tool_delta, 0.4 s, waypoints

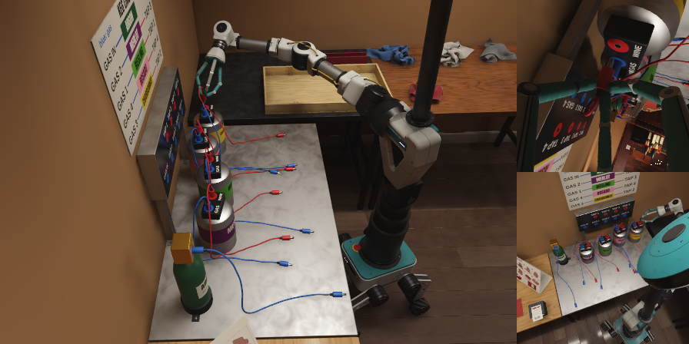R -244 895 1373, -27 53 -80, 93 -6 -35, 11, tips 0 -15 199, 8 9 198, -5 6 197. Base. Camera 1181, -2 70 71, 100 2 0

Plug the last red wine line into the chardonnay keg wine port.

R499499503500500500490t500515495i489490495m508492496 B500500500
